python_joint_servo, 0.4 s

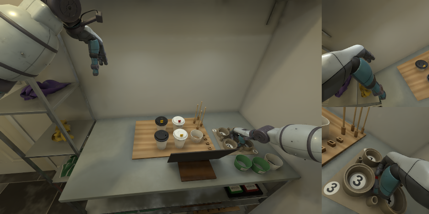R joints 76 71 -102 77 79 -15 20, 669 -606 2, 3 7 -100, 100 -3 3, 4, tips 24 39 133, 27 73 135, 8 54 86. L joints 90 39 -47 100 56 -103 43, 742 196 562, 0 0 -100, -100 0 0, 119, tips 22 14 152, 30 -130 154, 6 -130 154. Torso joints 552. Base. Camera 136 -10 749, 81 -10 -58, -12 -99 0
right.servo_j([1.322, 1.236, -1.774, 1.351, 1.380, -0.265, 0.348])
right.gripper.move(0.004)
right.move_thumb(0.024, 0.039, 0.133)
right.move_index(0.027, 0.073, 0.135)
right.move_middle(0.008, 0.054, 0.086)
left.servo_j([1.569, 0.679, -0.813, 1.744, 0.975, -1.798, 0.748])
left.gripper.move(0.119)
left.move_thumb(0.022, 0.014, 0.152)
left.move_index(0.030, -0.130, 0.154)
left.move_middle(0.006, -0.130, 0.154)
torso.move(0.552)
base.move(0.000, 0.000, 0.000)

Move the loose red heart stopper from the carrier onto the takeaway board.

right.servo_j([1.326, 1.241, -1.771, 1.359, 1.376, -0.273, 0.350])
right.gripper.move(0.000)
right.move_thumb(0.024, 0.042, 0.132)
right.move_index(0.027, 0.070, 0.134)
right.move_middle(0.008, 0.054, 0.083)
